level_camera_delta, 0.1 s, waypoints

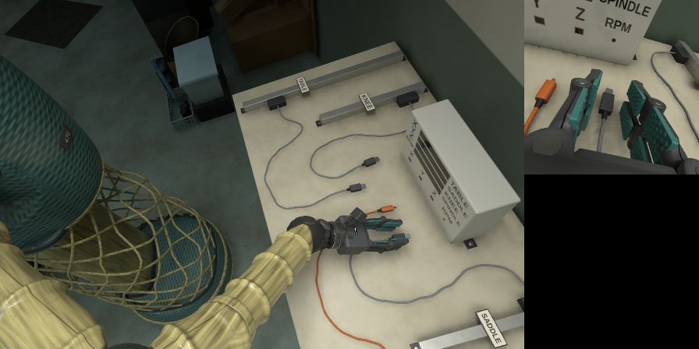R 154 850 279, 90 43 9, 10 -1 -99, 35. Camera 891, -17 86 49, 98 20 0

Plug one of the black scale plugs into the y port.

R501510500500500500500
